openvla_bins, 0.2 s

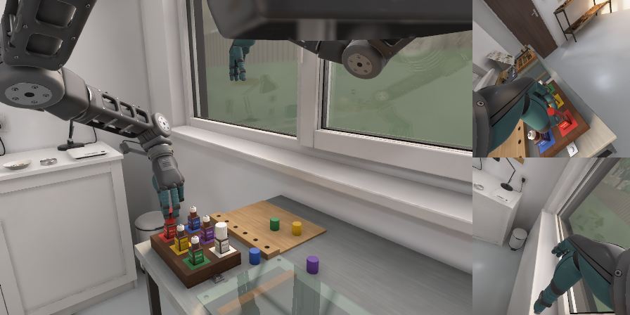R 6 -265 1001, 3 96 26, -27 -24 93, 96, tips 15 -12 123, 21 106 124, 4 106 125, -13 107 122. L -172 138 771, 5 96 27, -50 -21 84, 13, tips 20 -34 123, 25 -60 124, 6 -65 125, -10 -43 56. Camera 432, -3 -96 -27

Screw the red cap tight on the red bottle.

128 128 128 128 128 128 255 128 128 128 128 128 128 128 128 128 128 128 128 128 128 129 131 202 150 1 126 136 134 128 122 131 129 123 131 128 128 128
